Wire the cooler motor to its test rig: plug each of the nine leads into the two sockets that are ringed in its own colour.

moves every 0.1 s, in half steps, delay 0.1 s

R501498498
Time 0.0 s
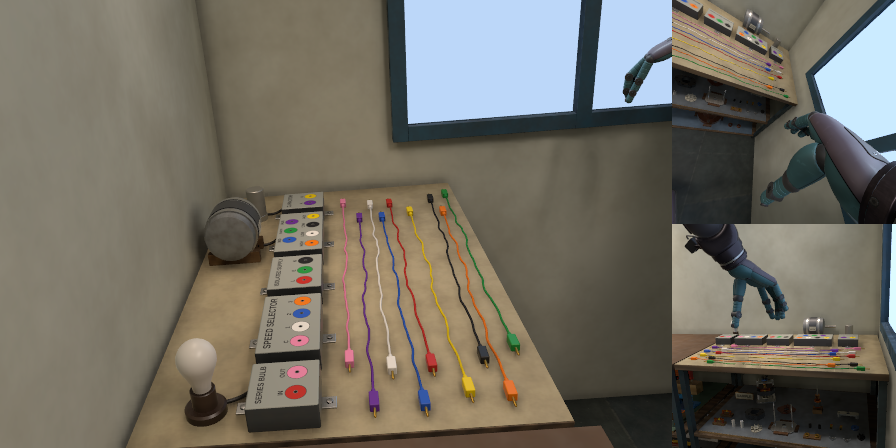C524 R655578555500600500410500543096t515488623i521606624m504606625r487607622l472604602e720453517

B503499502
B510497509
R498500499 B521493518
B532489527
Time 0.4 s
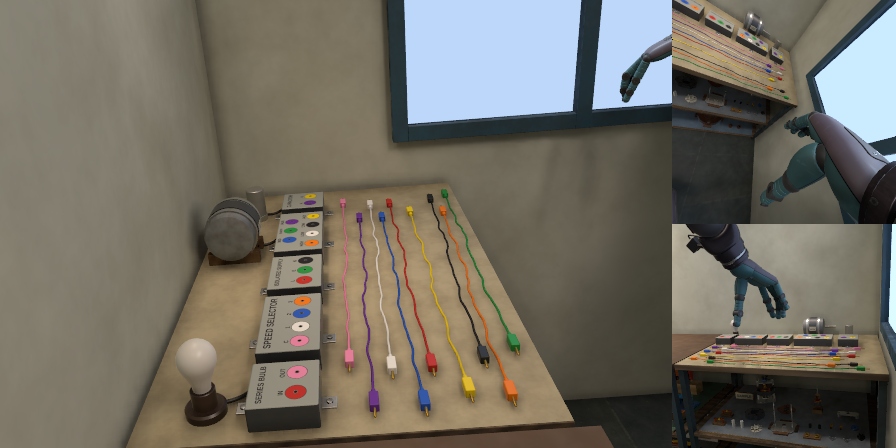C524 R653578555500600500409500541096t515488623i521606624m504606625r487607622l472604602e718453518

B542487534
B550485541
B556483546
B561482551
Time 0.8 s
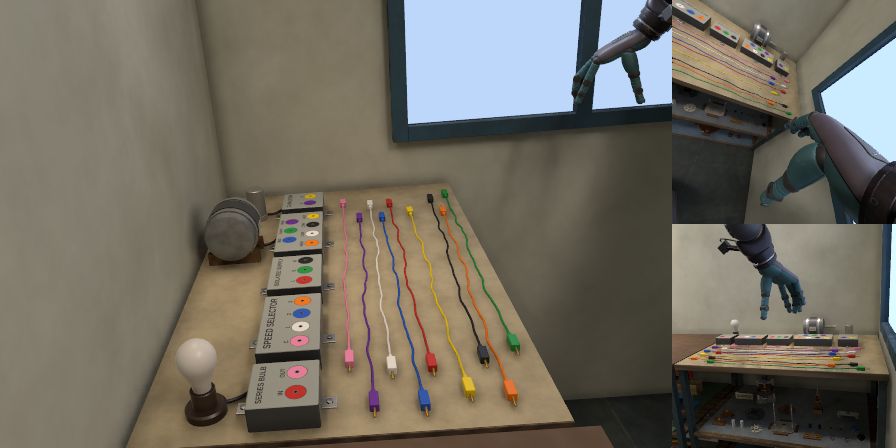C524 R627578561500600500405500531096t515488623i521606624m504606625r487607622l472604602e700453529

B564481554
B566481555
B566481555
B564482553
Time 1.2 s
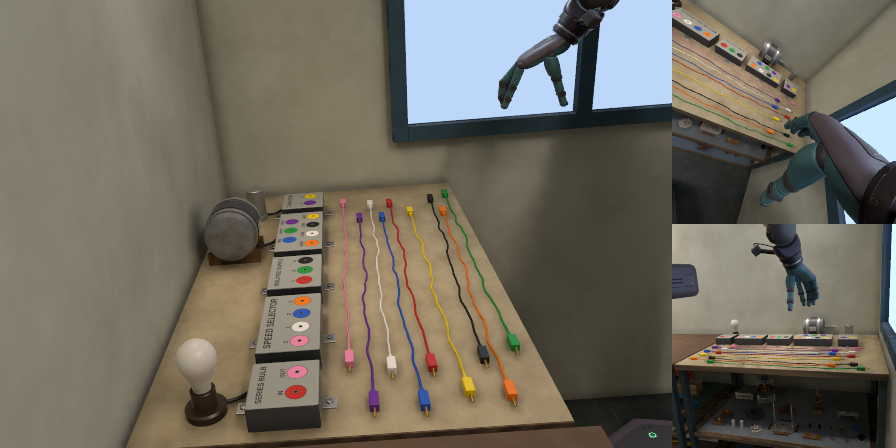C524 R590578565500600500401500516096t515488623i521606624m504606625r487607622l472604602e667453544

B559483550
B554484545
B547486540
B538488533
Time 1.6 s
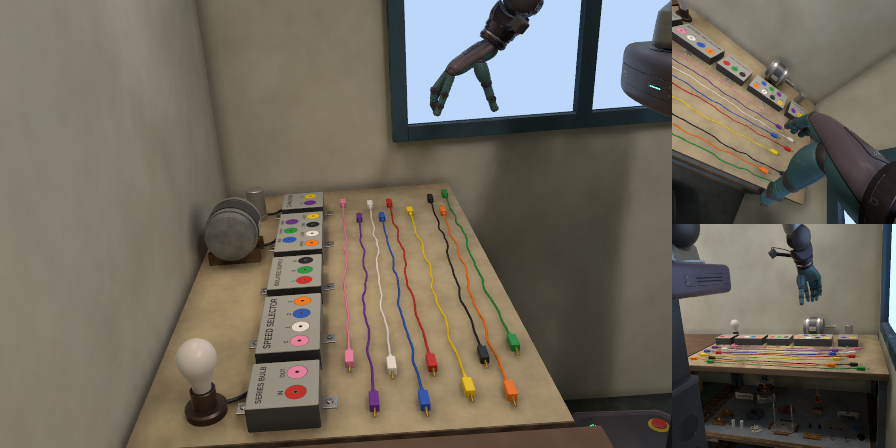C524 R555578562500600500400500502096t515488623i521606624m504606625r487607622l472604602e634453553

B528491525
B518493515
B508497507
hold
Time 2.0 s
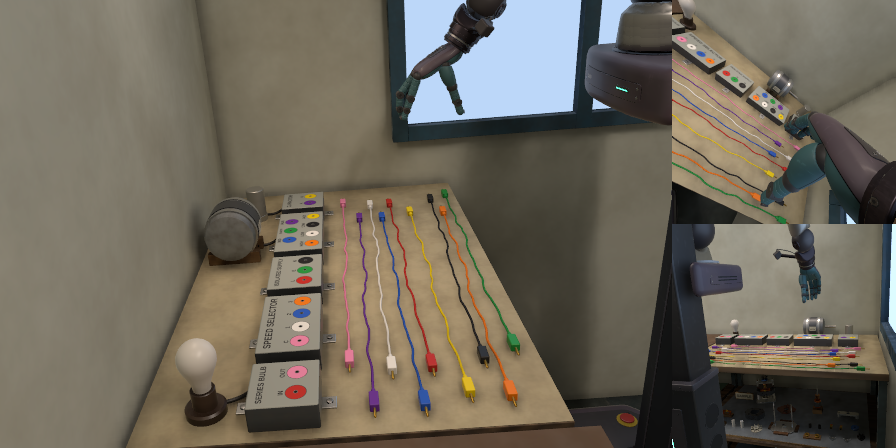C524 R540578559500600500400500495096t515488623i521606624m504606625r487607622l472604602e617453556

hold
hold
hold
hold
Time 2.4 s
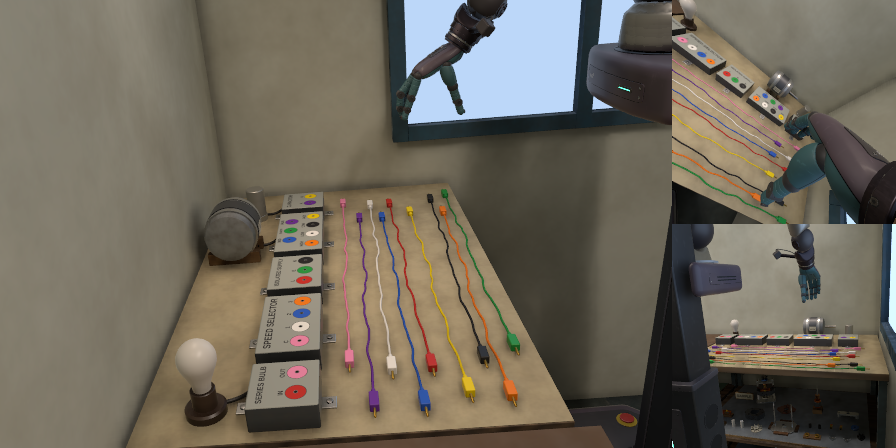C524 R541578559500600500400500495096t515488623i521606624m504606625r487607622l472604602e616453556

hold
hold
hold
R501504498e500506500
R501516498e500516500
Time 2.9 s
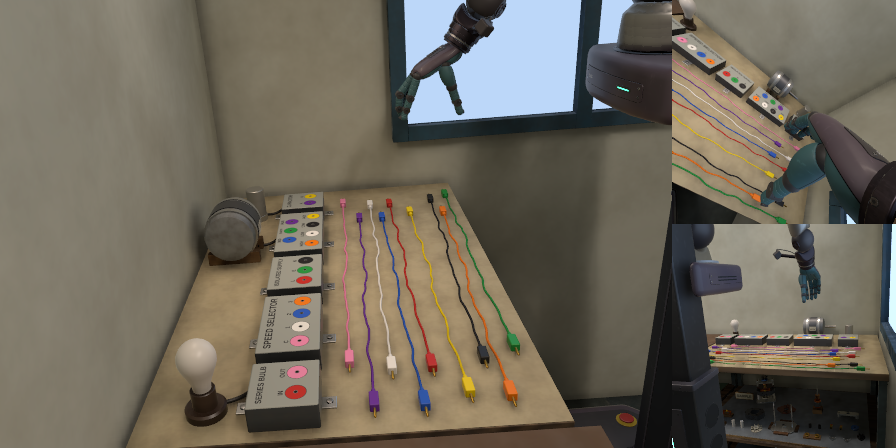C524 R541578559500600500400500495096t515488623i521606624m504606625r487607622l472604602e616453556

R501530498e500532500
R501546498e502548504
R501560498e505562512
R501566498e508570518
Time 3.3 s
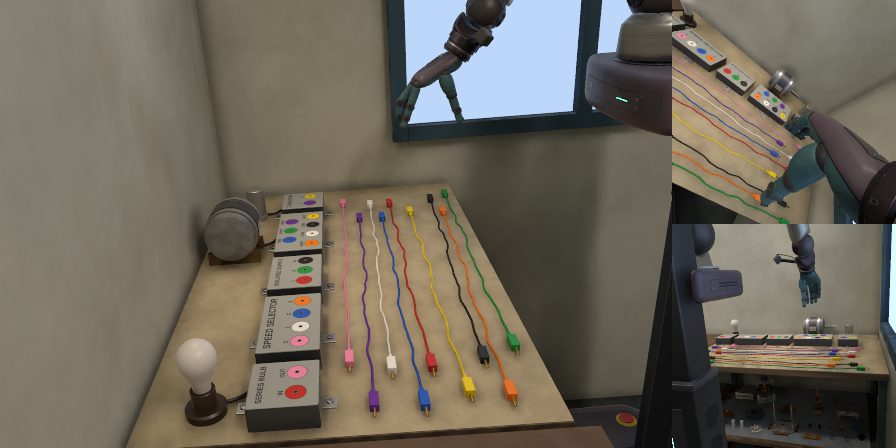C524 R541584559500600500400500495096t515488623i521606624m504606625r487607622l472604602e616457556

R501562498e505566512
R501556498e503560505
R501554498e502556501
R501552498e500552497
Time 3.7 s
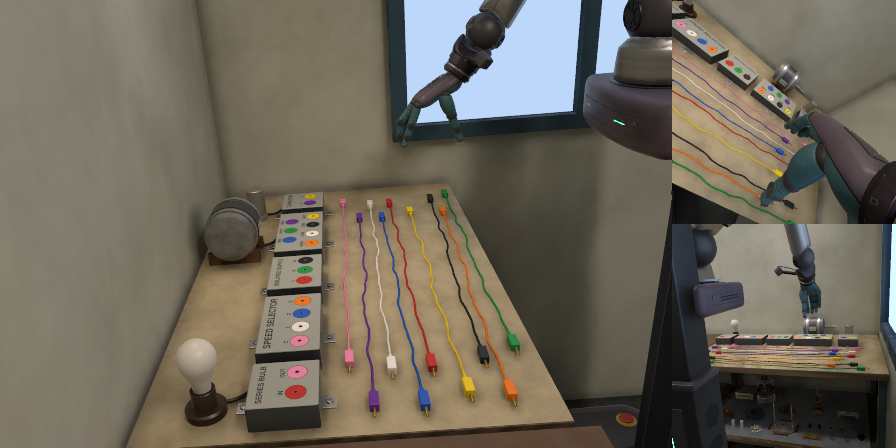C524 R541594559500600500400500495096t515488623i521606624m504606625r487607622l472604602e617468559

R501552498e500552497
R501552498e500552497
R501552498e500554497
R501554498e500556500
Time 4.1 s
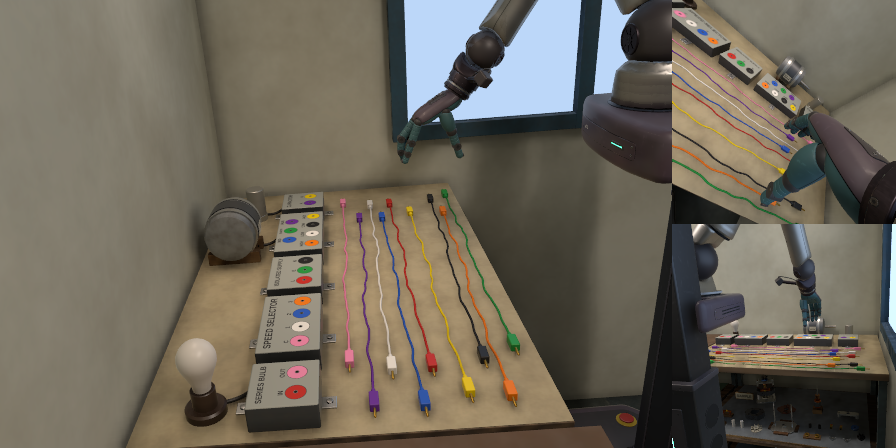C524 R541603559500600500400500495096t515488623i521606624m504606625r487607622l472604602e617477558

R501554498e500556500
R501554498e498554499
R501554498e500556500
R501552498e498552496
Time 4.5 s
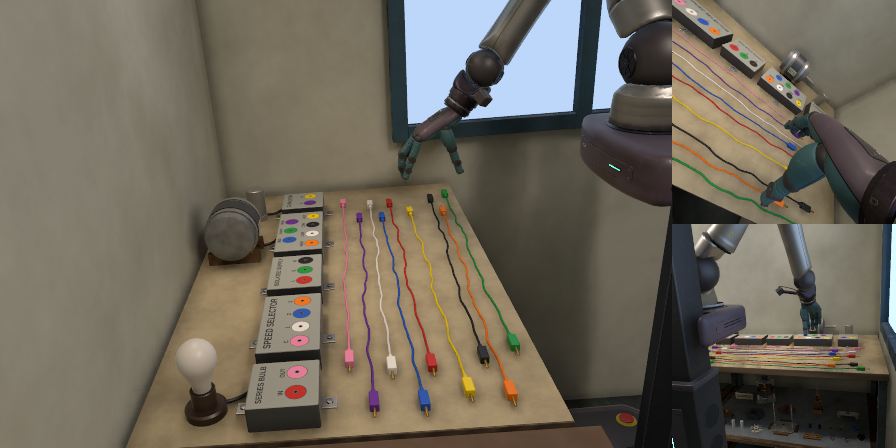C524 R541612559500600500400500495096t515488623i521606624m504606625r487607622l472604602e617486558

R501544498e493542483
R501530498e490528481
Re492512485
hold
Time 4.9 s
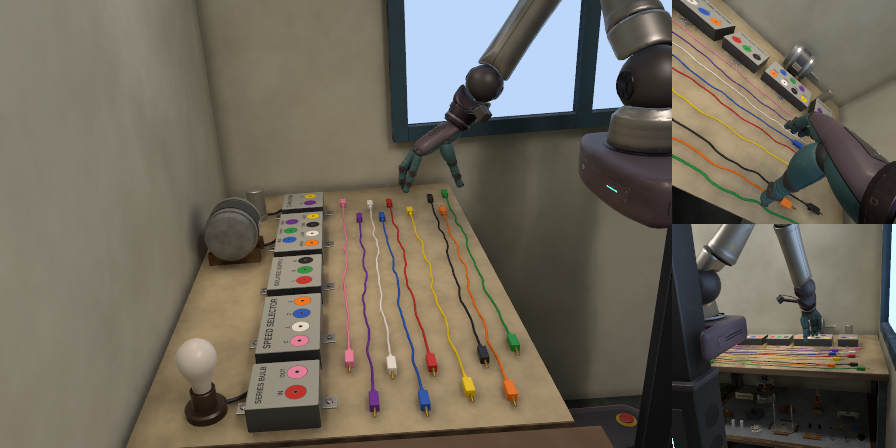C524 R541618559500600500400500495096t515488623i521606624m504606625r487607622l472604602e616493557

hold
hold
hold
Ri498500500m500487500r500495501
Ri496500500m500461491r500472499l501485506
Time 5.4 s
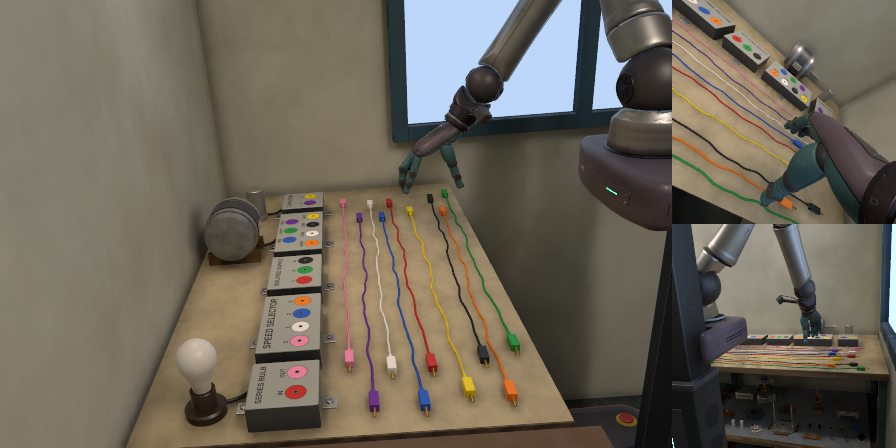C524 R541619559500600500400500495096t515488623i521606624m504606625r487607622l472604602e615494556

Ri495500500m501443468r501440477l505454502
Rm502453453r502441452l507436478
Ri498500500m502476459r504465447l506452454
Rm501494478r502491466l504479458
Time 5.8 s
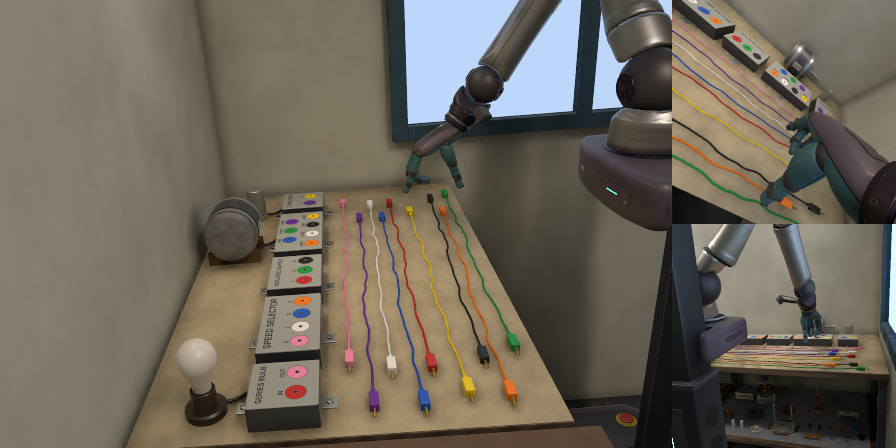C524 R541619559500600500400500495074t515488623i516605624m505550597r488549601l474559604e616494556

Rl501499476
Rr500500497
R499498502t500509501i499491501l501501497
R493492505503500500500t500512501i499489501
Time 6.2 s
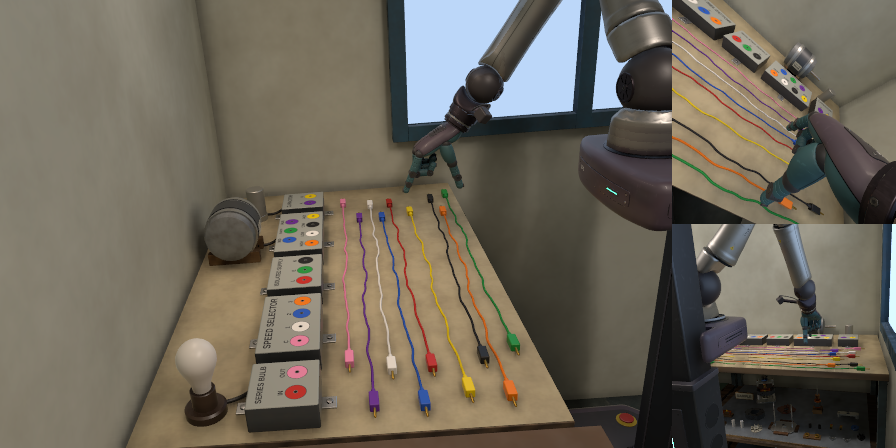C524 R541619559500600500400500495072t515488623i516605624m506544575r490540567l478539561e616494556

R481486515507500501500t500513501i500487501
R460482531511498502500t500512500i500487500
R440482548516498500500t500513500i500487500
R421484564518498500500t500513500i500488500
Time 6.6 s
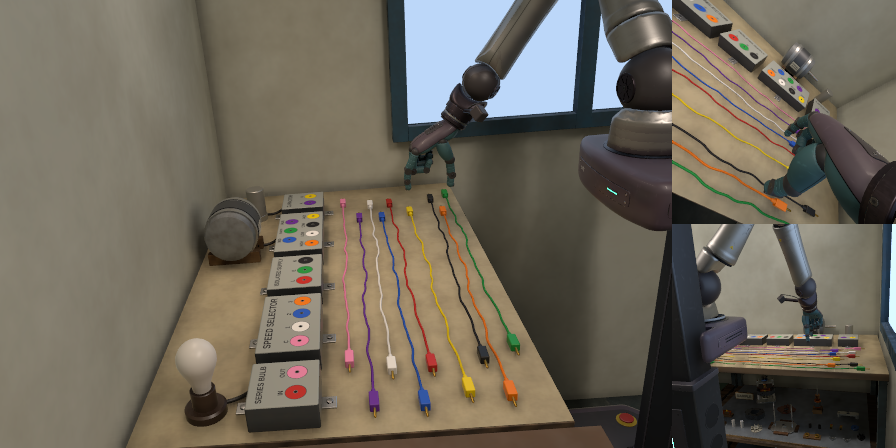C524 R538617561500600503400500495050t515502624i515590625m506544575r490540566l479539560e613493554

R407490573520500501500t500512500i500488500
R402496579521500503500t500511500i500488500
R401502581521500503500t500509500i500488500
R399506582523498501500t500509500i500490500
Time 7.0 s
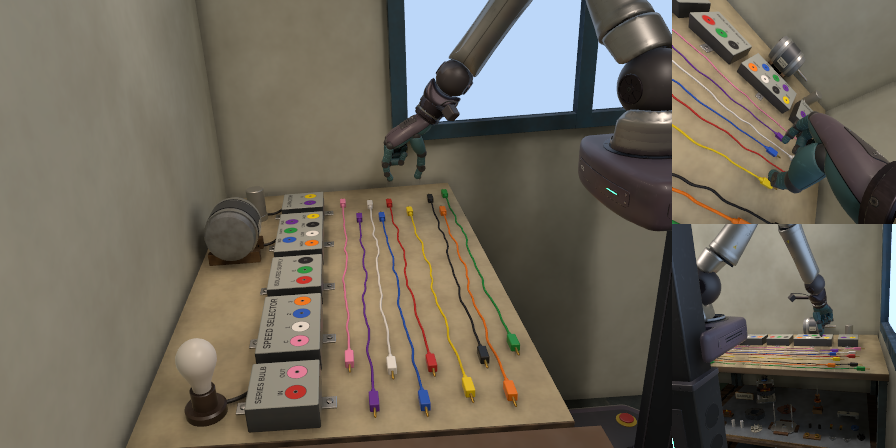C524 R524616573499599513400500494027t515517624i515575625m506544575r490540566l479539560e601494552

R399514579523498501500t500509500i500495500
R399522579523498501500t500502499i500496499
R403530578523498501500t502517495i503481494m500500498r500500498l500500498
R408540576523498501500t500502499i500497499m500500499r500500499l500500499
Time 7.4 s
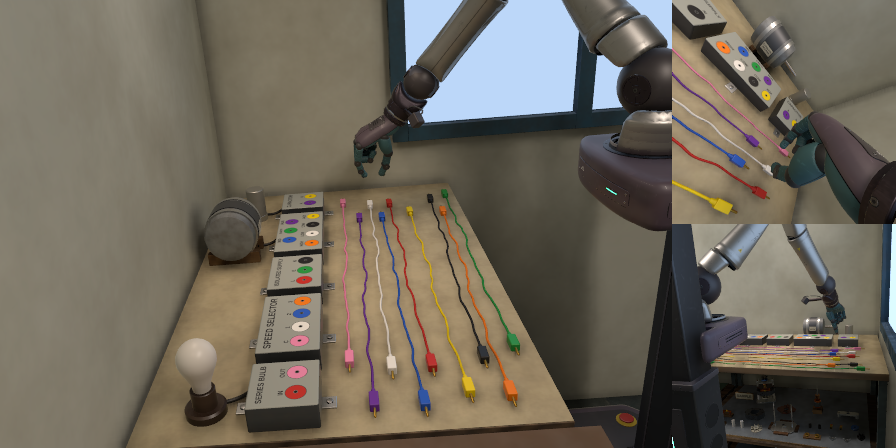C524 R507618586499597525400500493013t515527624i515566625m506544575r490540566l479539560e586501551

R413552570521498503500t502519494i503483494m500500498r500500498l500500498
R426562560521500503500t499493502i498510503m500500501r500500501l500500501
R440566548521500503500t500504499i500496499m500499500r500501500l501500500
R461560533519500503500t499490504i498512504m500500501r500500501l500500501
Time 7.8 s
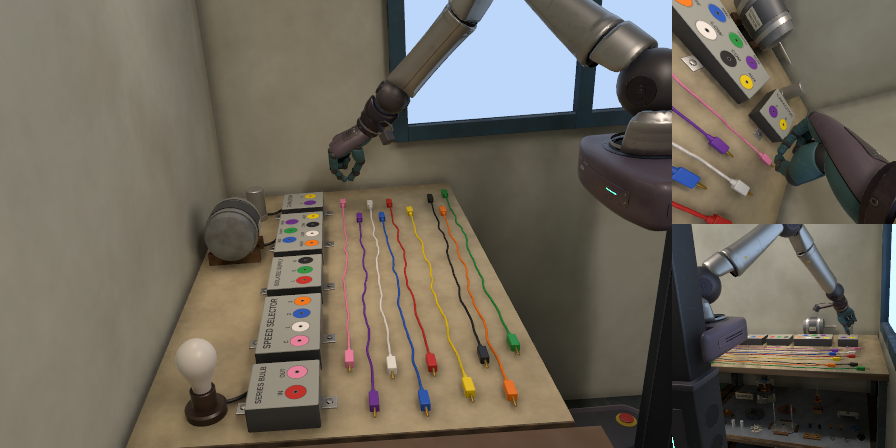C524 R492626598498593536400500492000t516539621i518553622m506544573r490540565l479539559e573513552

R477548520516500503500i499507502
R489530509t499494502
R496514505
hold
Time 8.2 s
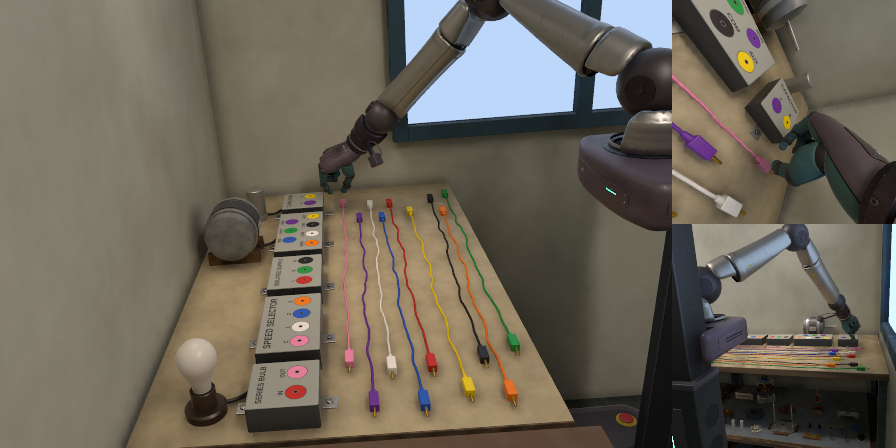C524 R486634603497590544400500492009t515529624i516564625m506544574r490540566l478539560e571524558

hold
hold
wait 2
R504498495
hold
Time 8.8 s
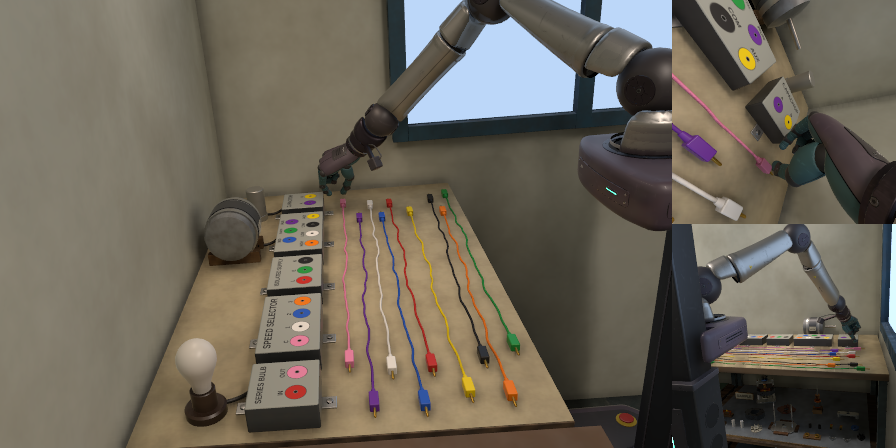C524 R486635603496589545400500492010t515529624i515564625m506544574r490540566l478539560e572525559

hold
hold
R507498501506498500500
R513498503511498499500
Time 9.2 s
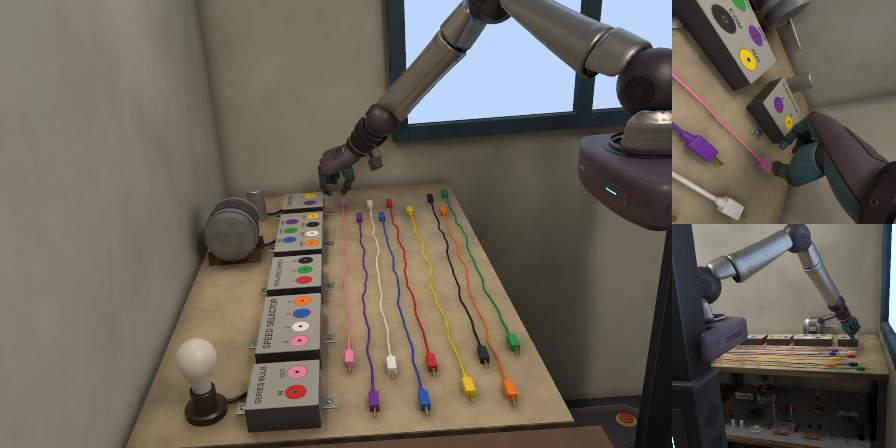C524 R486635603496589545400500492010t515529624i515564625m506544574r490540566l478539560e572525559

R522508506520498501500e555530556
R523518507530496502500e570554572
R522530506537496503500e568576575
R513534503539496504500e550584559
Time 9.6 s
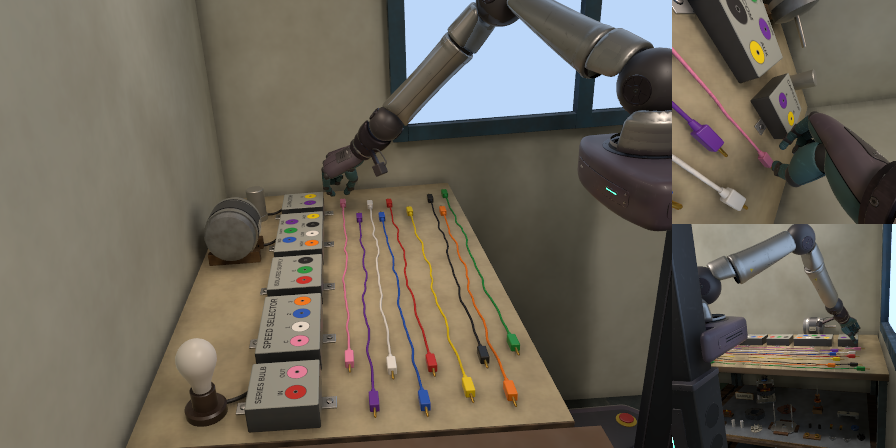C524 R489636604496585553400501491010t515529624i515564625m506544574r490540566l478539560e579528566

R507534498536496505500
R503530497531496503500
R503520497523498504500
R501510496514498502500
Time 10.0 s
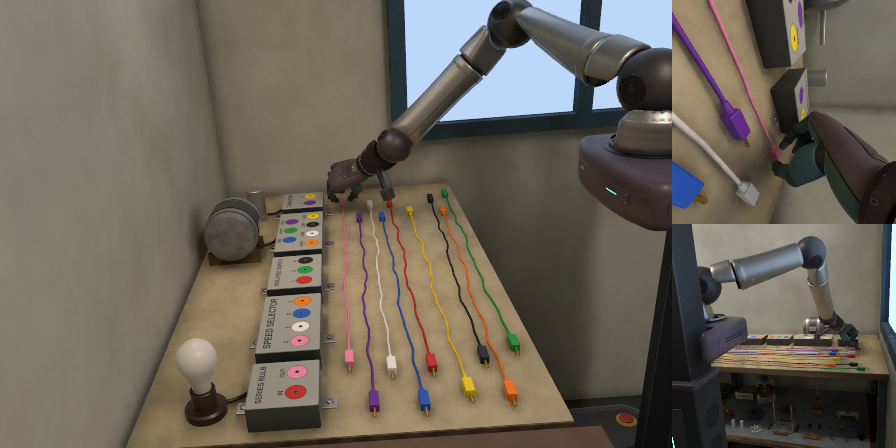C524 R490642605493572569401501489010t515529624i515564625m506544574r490540566l478539560e585540574

hold
hold
hold
hold
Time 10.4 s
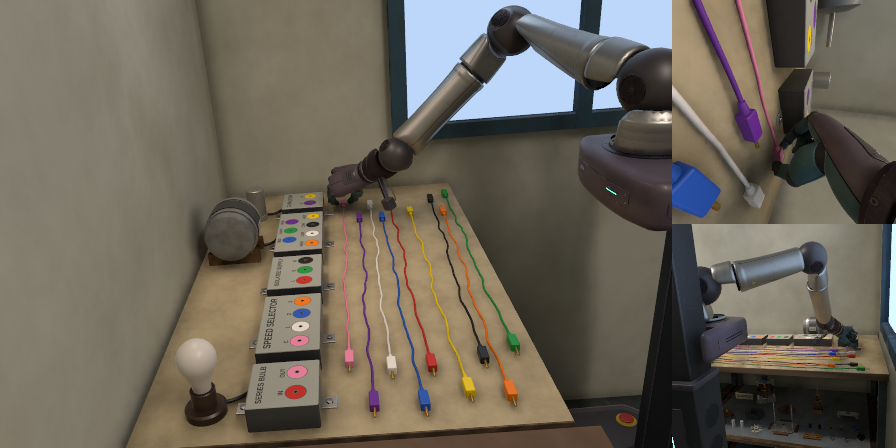C524 R490643605491568573401501488010t515529624i515564625m506544574r490540566l478539560e585543574

Rt500505500i500495500
hold
Rt500505500i500495500
Rt500504500i501494500
Rt501504499i501495499
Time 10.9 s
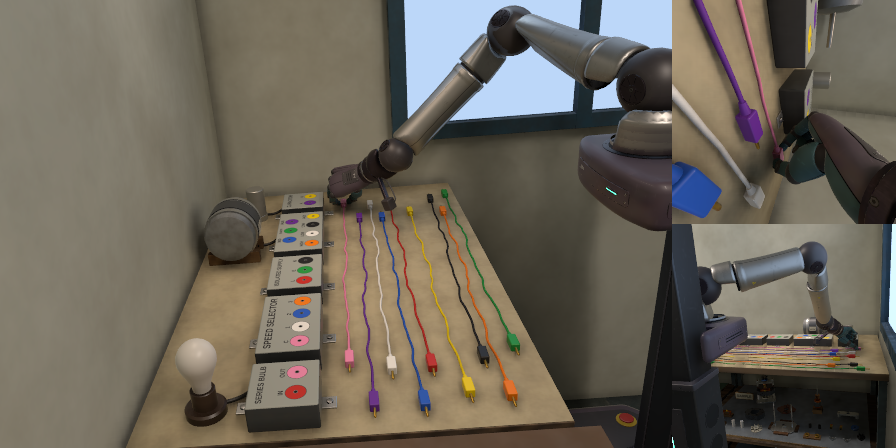C524 R490643605491568573401501488004t515533624i515560626m506544574r490540566l478539560e585543574

Rt502515495i503484494m500500498r500500498l501500498
Rt503526489i505475488m500500497r500500497
Rt503529487i505473486m500500497l501501497
R503492497t503529487i505473486m500500497r500500497
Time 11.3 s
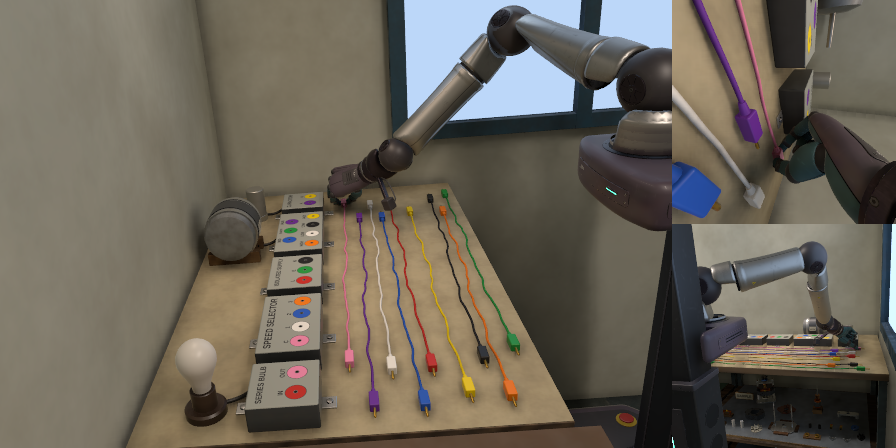C524 R490643605491568573401501488002t515534624i516558625m506544573r490540565l479539559e585543574

R502482494m500500497r500500497l501500498
R501466480496502502500i505472486m500500497l500500498
R501448456489506504500m500500497r500500497l500500498e508452491
R502436425479508509500
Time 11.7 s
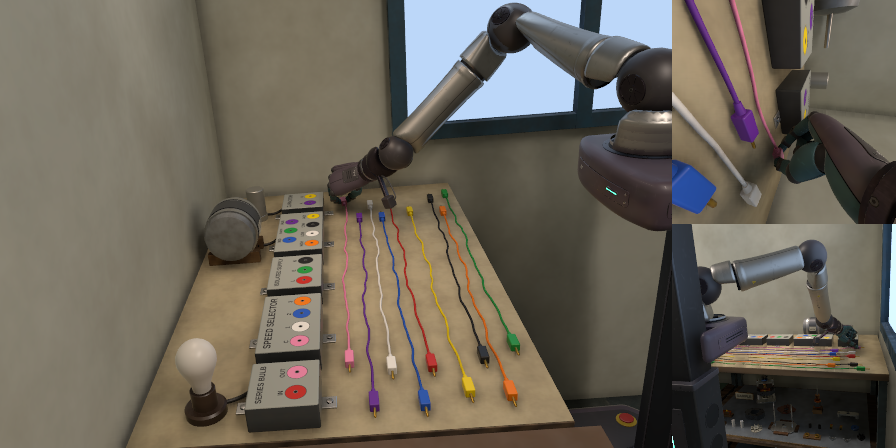C524 R490641605491568573401500488000t513535624i517558625m506544569r490540561l479540555e585541574

R503430399472512510500t507528487m500500497r500501497l500501498
R504434379467514514500e512438484
R502440369464516514500e509446484
R502448364463516513500t508528488m500500497r500501498l500501498e506460487
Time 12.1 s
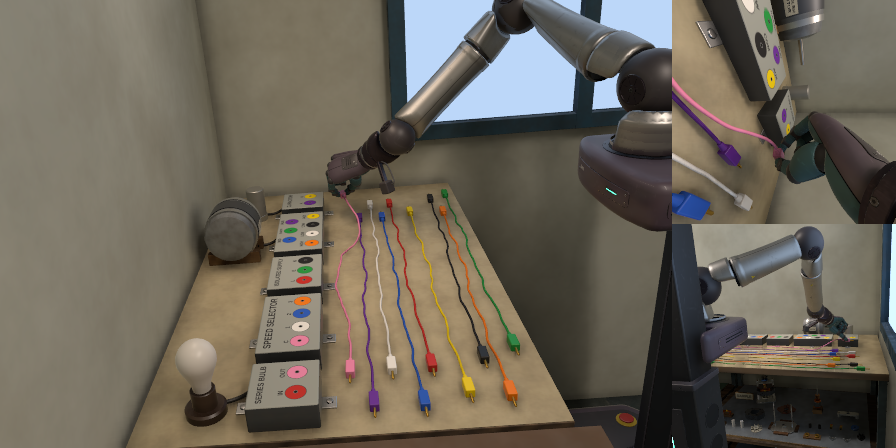C524 R490631590491577563400494494000t513536624i517557625m506544566r490541558l478541553e587531572

R502454364463516513500e503468487
R502460361461516511500e499478489
R500462360461516514500m500501499r499502499e495486490
R501466358461518514500e491492492
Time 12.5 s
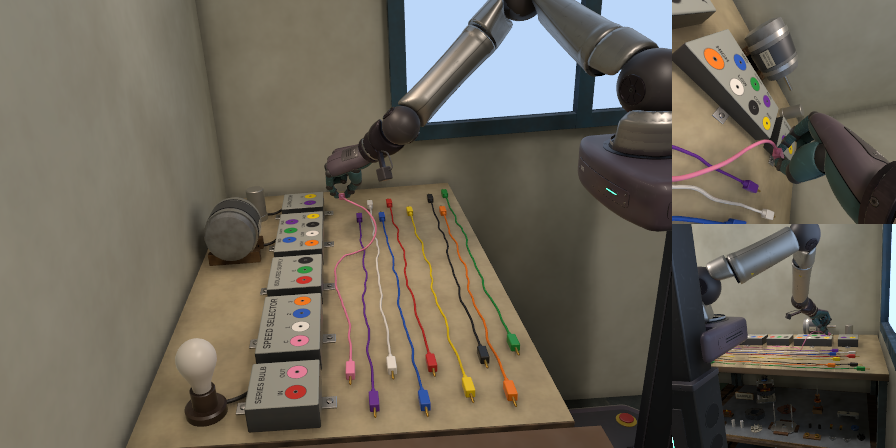C524 R491624567490588546401487505000t513535624i517557625m506544563r490541556l478542551e588525570

R500468360461518514500e485504495
R499470358461516514500e480512496
R499474358461516514500t508529487e476516495
R499476358461516514500e467526492
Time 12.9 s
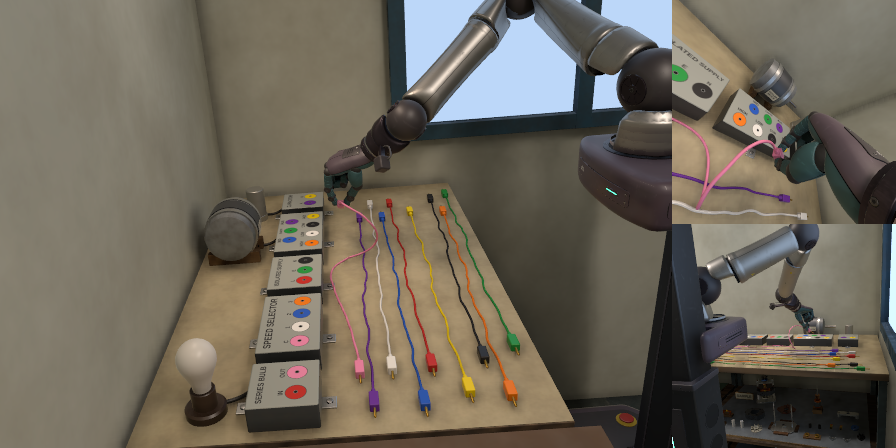C524 R490619544487595527403482518001t513535624i517557625m506545562r490543556l478542551e586525569

R497480357463516513500e460532491
R494482357463516513500e452538488
R494484357461516514500e445544481
R493486359461516514500e442550479
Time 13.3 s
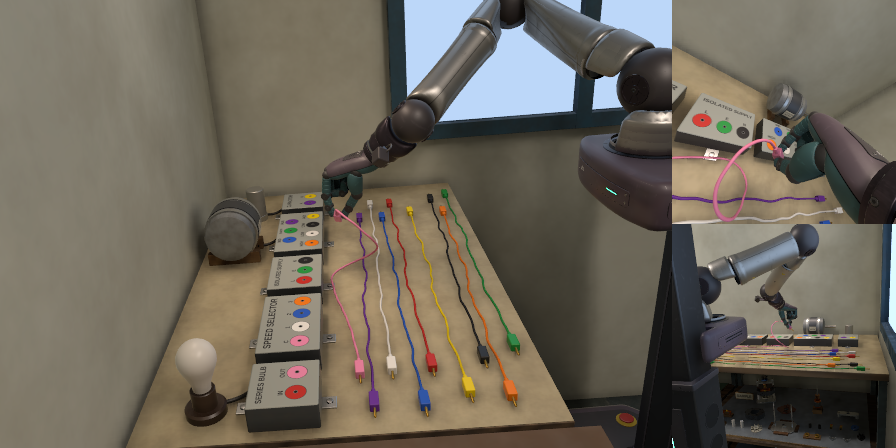C524 R490616523482598510407480530001t514535624i517557625m506545562r490543556l478542551e580529567

R491488357461516514500t508529487i504473487e436556473
R490492359461516514500e429562462
R489496358461516514500e428566458
R487502359461516514500e425568449
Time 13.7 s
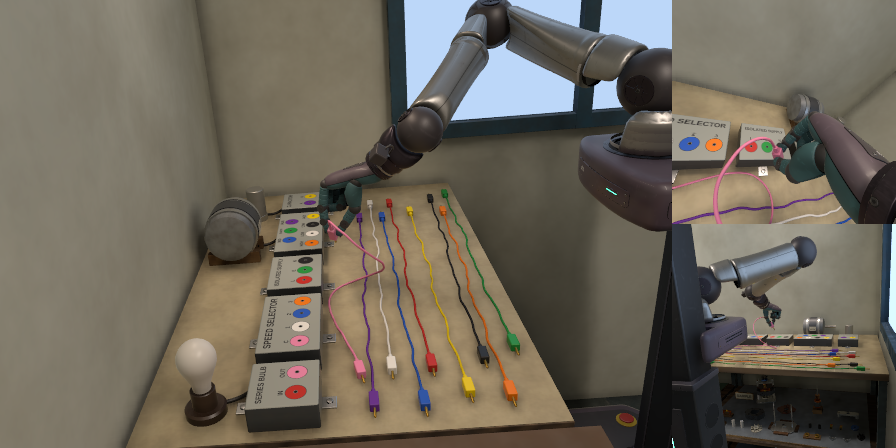C524 R488614496474596488412481544001t516535624i517558625m506545562r490543556l478542551e570538563

R483504358461516514500e423574439
R480512361461516514500e424578429
R478518364461516514500e430584426
R479528378461516514500
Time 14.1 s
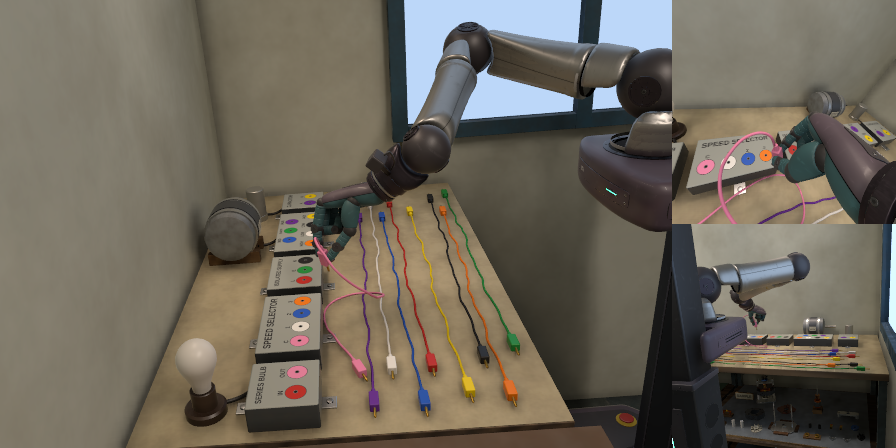C524 R485614472465589471418486555001t518535624i516558625m506545562r490543556l478542551e558549554

R479536397463516513500
R482540423467514514500t503528487
R487540451472512510500
R493534475482508508500
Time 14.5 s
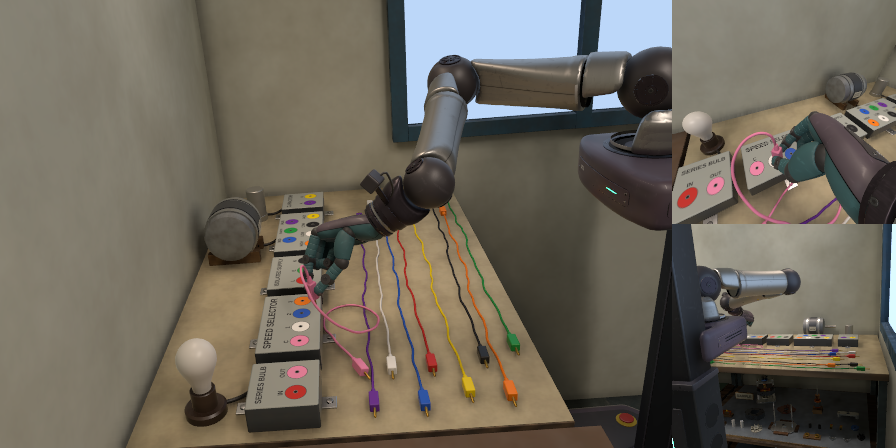C524 R481619454456579457424493565001t519535624i516558625m506545562r490543556l478542551e549562542

R498522490489504504500
hold
Rt502528487i505472486
R502500501
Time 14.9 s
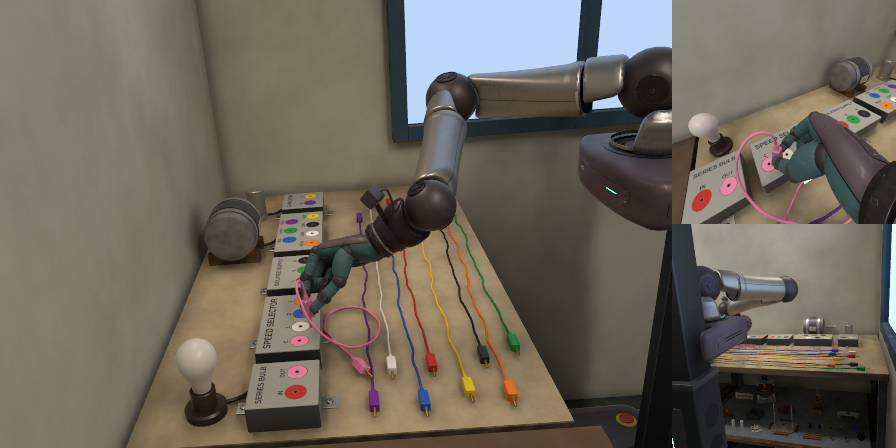C524 R480623450452573452427496568001t519535624i516558625m506545562r490543556l478542551e549568540

hold
hold
hold
Rt501528488
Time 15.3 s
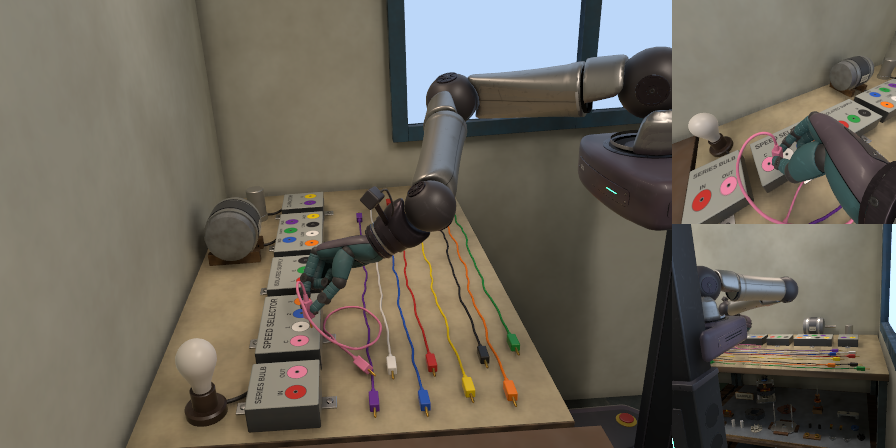C524 R480624450452573452427497568001t518535624i516558625m506545562r490543556l478542551e549568540

R503498503
Re502508501
hold
R502498501
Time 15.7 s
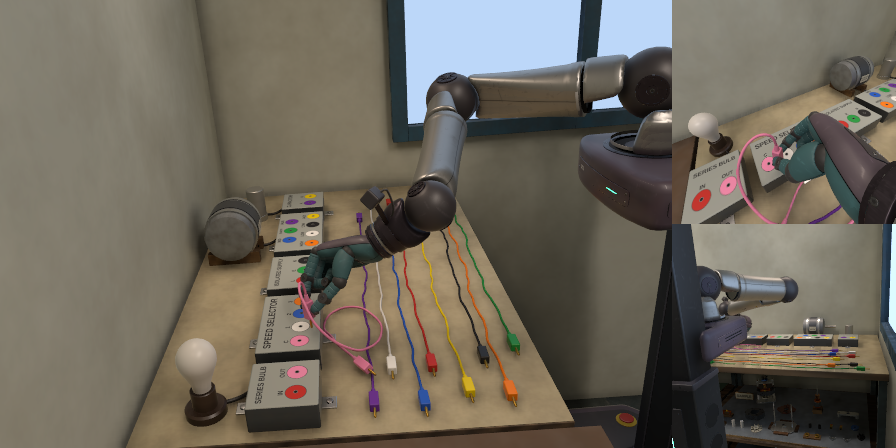C524 R480624450452573452427496568001t517535624i516558625m506545562r490543556l478542551e549568541

hold
hold
R492498491503500505500
R484498478506500508500
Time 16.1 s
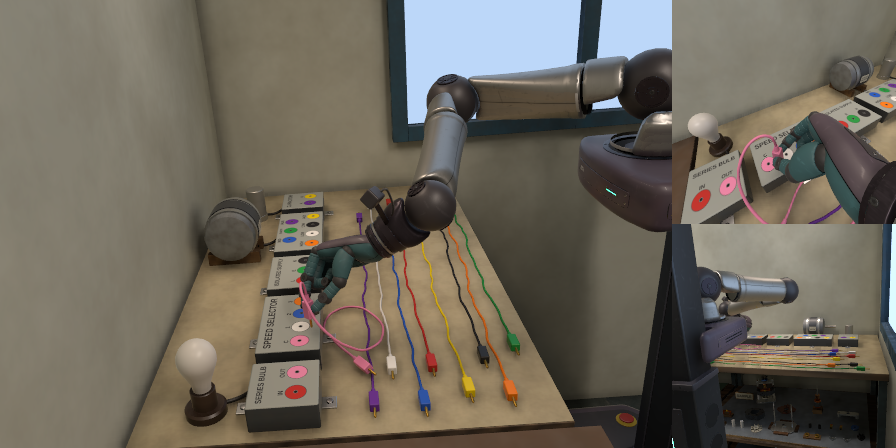C524 R480624450452573452427497568001t516535624i516558625m506545562r490543556l478542551e549569541

R480502472508500509500
R481506473508500509500
R486508483506500508500
R492510491
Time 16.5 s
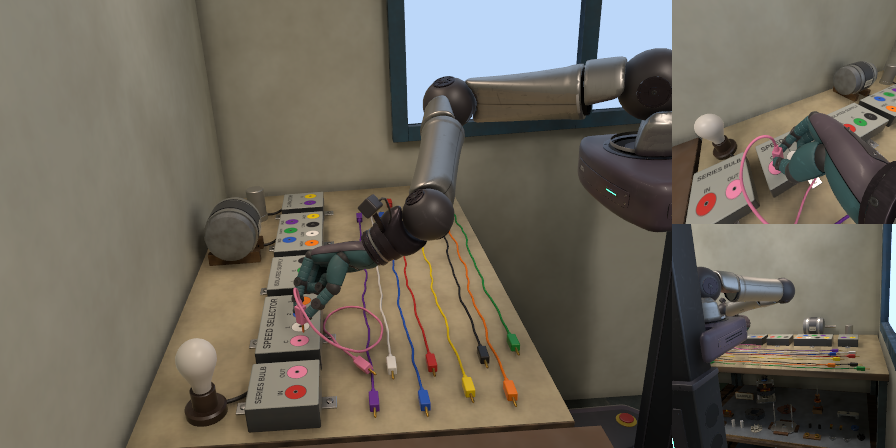C524 R477624447449573454427492567001t516535624i516558625m506545562r490543556l478542551e546569536

R497510497
R500510500
R503510500
R503510500
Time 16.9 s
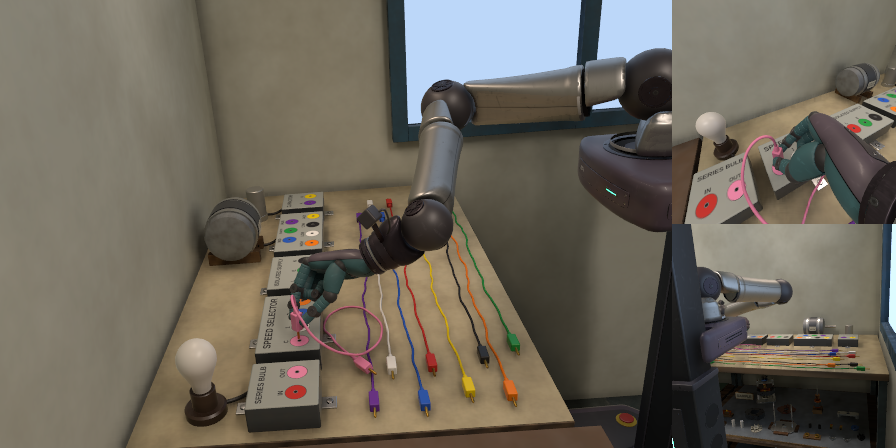C524 R476626445447572456427488567001t516535624i516558625m506545562r490543556l478542551e545570533

hold
R502504501
hold
hold
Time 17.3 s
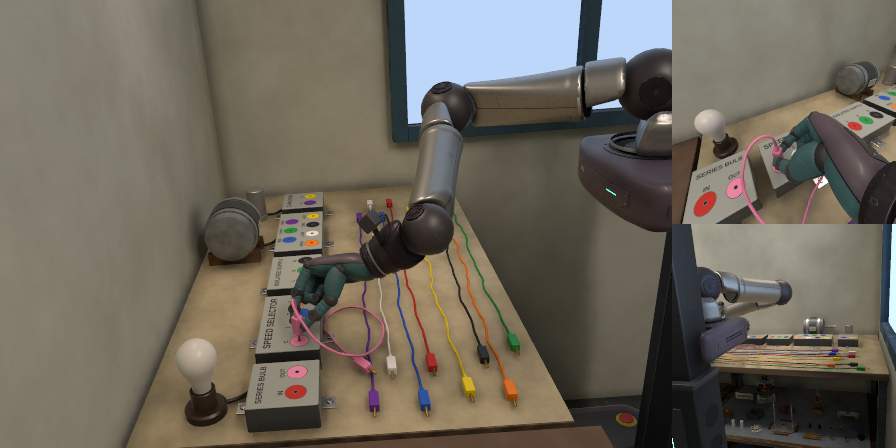C524 R476627445447572455427488567001t516535624i516558625m506545562r490543556l478542551e545571533

hold
hold
R500504500509502492500t502530486i506470484
R498508499519504482500t503532484i507468482
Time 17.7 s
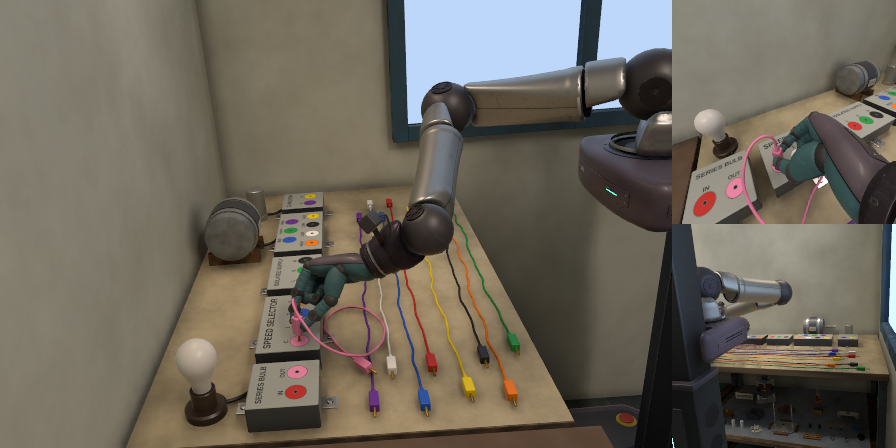C524 R476627445447572455427488567001t516535624i516558625m506545562r490543556l478542551e545571533

R498510496528506474500t503533484e478476455
R497510495533506468500i507468482e476476445
R498508496536506465500e476474439
R501510496534506466500
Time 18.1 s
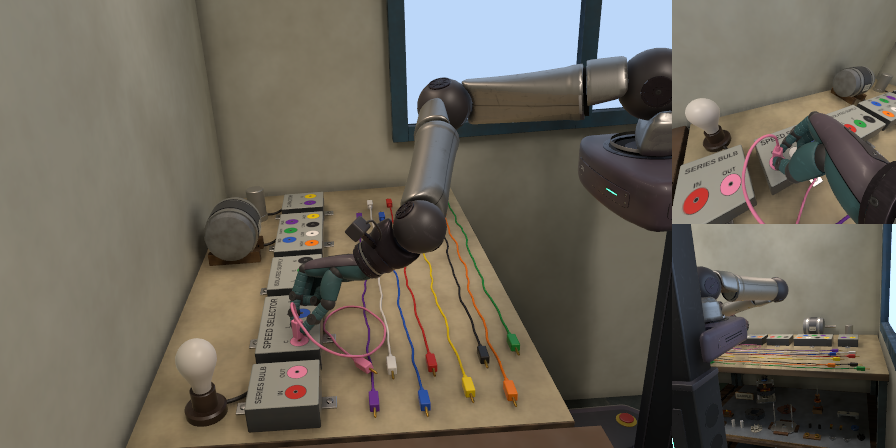C524 R475629445455583466427488568001t517535624i516557625m506545562r490543556l478542551e543568527

R504514498
R509520502511502491500
R507522504t500532484
R503518503
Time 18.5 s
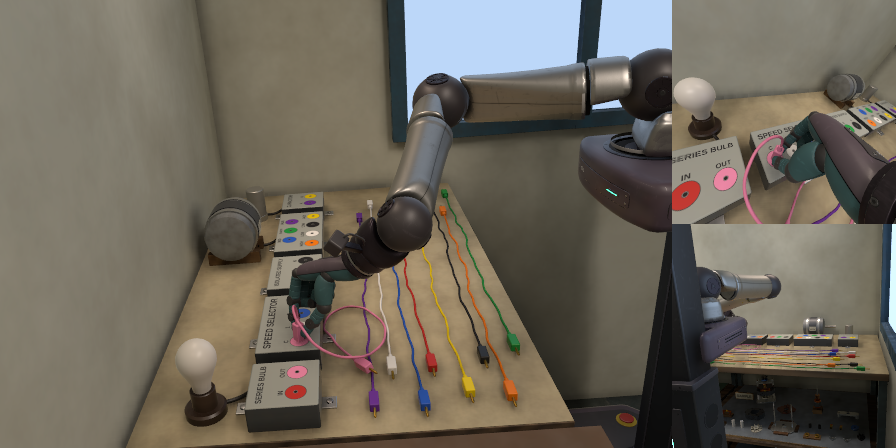C524 R476631445466592480427488568001t518536624i516557625m506545562r490543556l478542551e540565520

R503520500
R504522498
R506524502
R506522502t501532484
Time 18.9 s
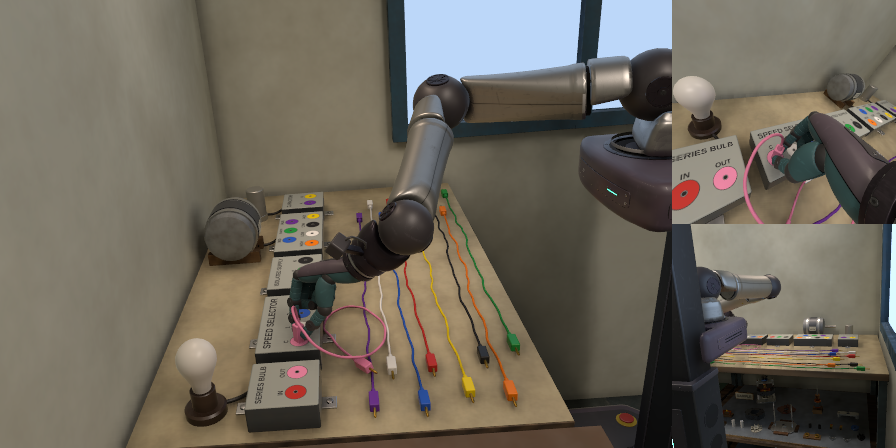C524 R476631445465592480428487568000t519536623i516558625m506545562r490543556l478542551e540565520

R502510504
R497498503500500497500
R497496503
hold
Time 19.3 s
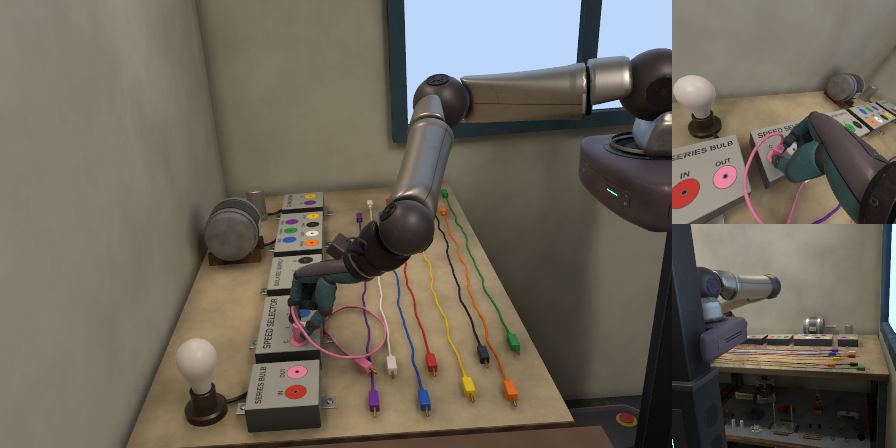C524 R476631445466592480427488567000t519537623i516559625m506545562r490543556l478542551e540565520

R499498502
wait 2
Rt500517494i503482493
Rt501500500i500499500
Rt500498500i500502500
Rt500496500i499504500
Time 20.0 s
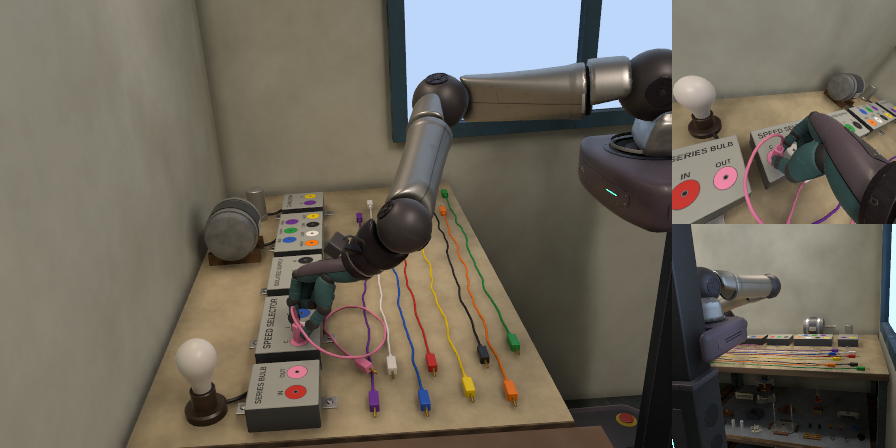C524 R476631445467592480427488568001t519536624i516559625m506545562r490543556l478542551e540564520

Rt499495500i500506500m500500502r500499502l500499501
Rt497495500m500497504r501497503l500500503
Rt497496500i500503500m500500505r500499505l500499504
Rt497499501m500499508r500499503
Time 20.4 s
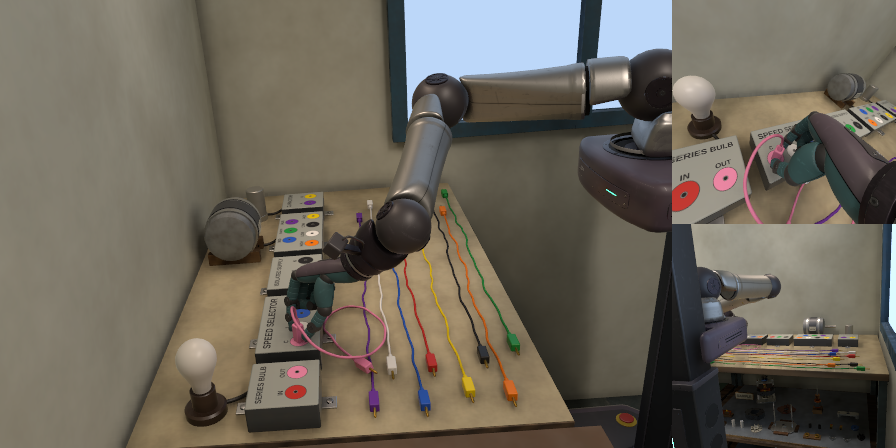C524 R475631445467592480427488568009t518530624i515565626m506544564r490542557l478541552e540564520

R503496503r500501505l501498505
R505492504t499500500m500500505r500499505
R508482507i500499500r500499505
R513472509500498500500m500500502l501500502
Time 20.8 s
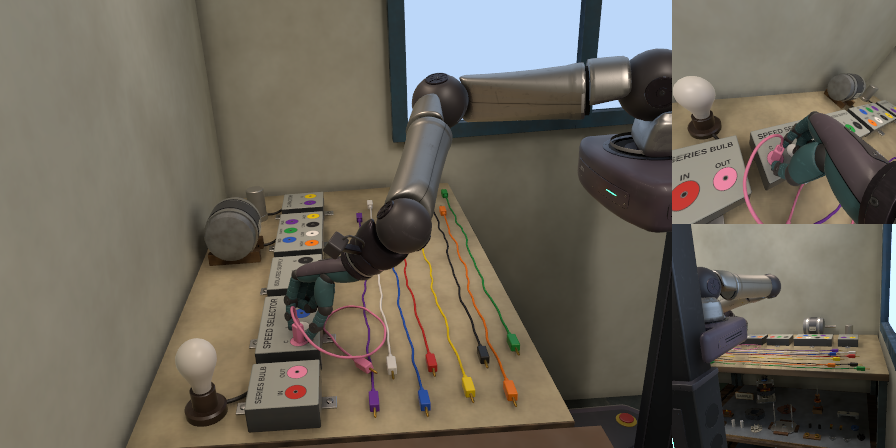C524 R476631445466592480427488568011t515529625i515566626m507543572r490541563l478539558e540564520

R519462511500492500500
R524454513498484499500e513478543
R525448514496474499500
R527444515494466498500
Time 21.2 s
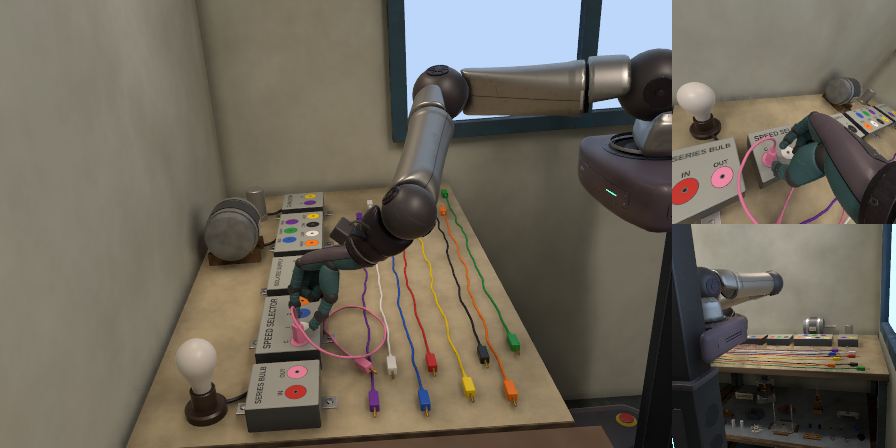C524 R478626446467592479425488565011t515528624i515565626m507543574r490540566l479539560e541561524

R532448512493460496500
R540456509493456496500
R543476503494454495500e536486568
R544502498494454495500
